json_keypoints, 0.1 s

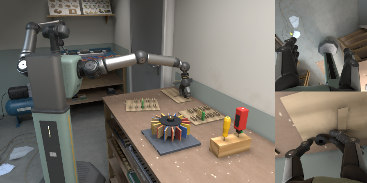R 305 -908 32, 4 -11 -99, 93 36 0, 46, tips 0 -33 145, 23 31 146, 0 31 147, -23 102 129. L 606 235 277, 1 0 -100, 0 -100 0, 126, tips 0 76 145, 23 -74 147, 0 -74 147, -23 -74 147. Base. Camera -1366 -728 678, 93 11 -35, 12 -99 -1
{"right": {"points": [299.4, -894.9, 150.9, 273.7, -919.7, 31.7, 335.6, -895.6, 31.8], "thumb": [0.0, -32.7, 144.9], "index": [23.0, 30.9, 146.4], "middle": [0.0, 31.4, 146.7], "ring": [-23.0, 102.4, 129.2]}, "left": {"points": [604.9, 234.9, 397.3, 605.6, 161.9, 277.3, 605.7, 308.0, 277.4], "thumb": [0.0, 75.7, 144.9], "index": [23.0, -74.1, 146.5], "middle": [0.0, -74.1, 146.5], "ring": [-23.0, -74.1, 146.5]}, "base": [0.0, 0.0, 0.000]}

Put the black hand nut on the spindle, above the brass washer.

{"right": {"points": [299.4, -894.9, 151.0, 278.8, -917.7, 31.7, 330.5, -897.6, 31.8], "thumb": [0.0, -25.7, 144.9], "index": [23.0, 23.9, 146.4], "middle": [0.0, 24.4, 146.7], "ring": [-23.0, 102.0, 129.2]}, "left": {"points": [605.0, 234.8, 397.3, 605.7, 161.9, 277.2, 605.8, 308.0, 277.4]}, "base": [0.1, 0.0, 0.000]}
